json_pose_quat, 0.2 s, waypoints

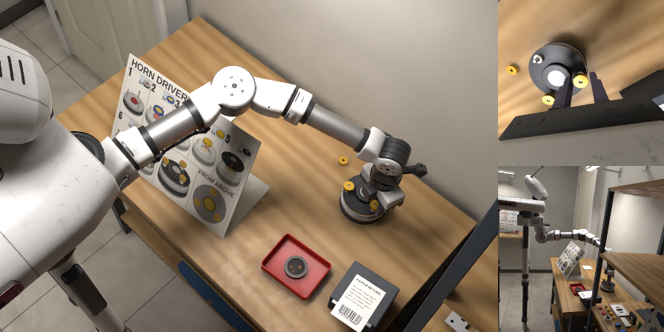R 752 -383 893, 1 1 -100, -33 -94 -1, 33. Base. Camera 62 -655 2195, 36 37 -85, 70 -72 -1
{"arm": {"position": [0.752, -0.383, 0.893], "rotation": [0.005, -0.986, 0.169, -0.006], "gripper": 0.033}, "base": [0.000, 0.000, 0.000]}

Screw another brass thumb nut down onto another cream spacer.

{"arm": {"rotation": [0.006, -0.995, -0.096, -0.005]}}
